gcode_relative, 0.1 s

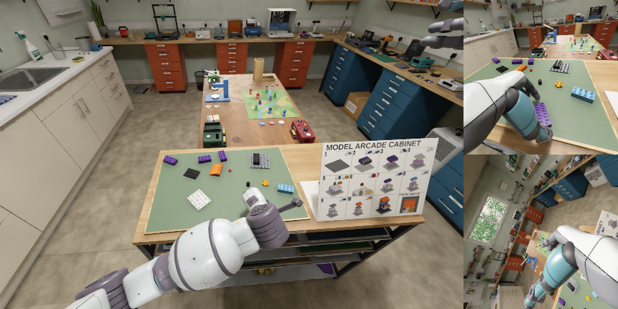R 519 -417 617, 72 69 -12, 61 -70 -38, 119, tips 21 -14 152, 30 130 154, 6 130 155. L 501 -150 47, 22 -38 -90, -87 -49 -1, 52, tips 21 -9 153, 22 -107 155, 8 -54 93. Camera 141 -6 670, 72 -5 -69, -7 -100 0

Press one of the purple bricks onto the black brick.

T2 G91 G1 X-0.8 Y-0.7 Z-2.3 A0.0 B0.0 C0.0 S46.3
T2 M100 (thumb) 0.0 -4.0 0.0
T2 M100 (index) 0.0 3.2 0.0
